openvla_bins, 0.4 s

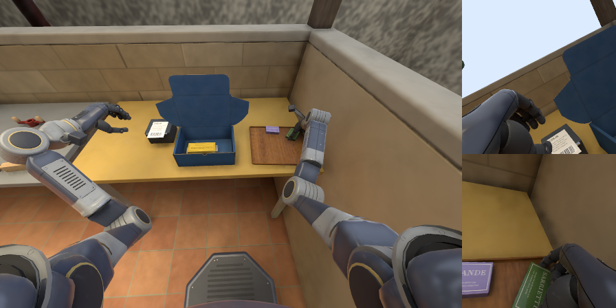R 330 -113 817, -23 49 84, 56 -64 52, 51, tips 15 1 126, 15 92 127, 6 44 66, -10 40 59, -21 39 54. L -373 -109 542, 29 10 95, -8 99 -8, 27, tips 15 -26 125, 21 -67 126, 4 -68 125, -12 -68 122, -28 -70 109. Base. Head -2 50. Camera 582, 0 -64 -77

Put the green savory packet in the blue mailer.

129 127 126 128 128 128 97 128 130 127 128 126 128 128 129 127 127 129 127 128 129 127 128 128 128 128 128 128 71 128 128 128 128 128 128 128 128 128 128 128 128 128 128 128 128 128 128 128 128
